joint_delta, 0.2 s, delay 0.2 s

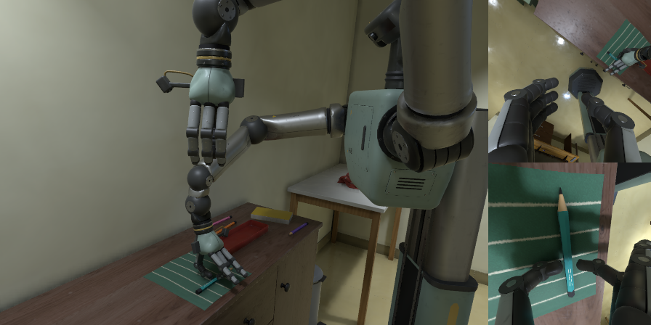R joints 83 8 -116 69 -61 21 4, 500 -15 813, -28 15 -95, -82 48 32, 18, tips 0 -19 128, 23 99 132, 0 17 130, -23 99 132. L joints 157 37 -139 106 -78 46 -129, 475 289 1254, 0 0 -100, 0 -100 0, 36, tips 0 28 145, 23 -26 147, 0 -26 147, -23 -26 147. Torso joints 786. Base. Camera 384 850 1359, 5 -98 -21, -100 -7 5

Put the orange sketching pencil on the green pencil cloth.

R563585528611459492507505t500497500i500503497m500503500r500503497 L500499500500500500501501t500500500i500500500m500500500r500500500 B500500500
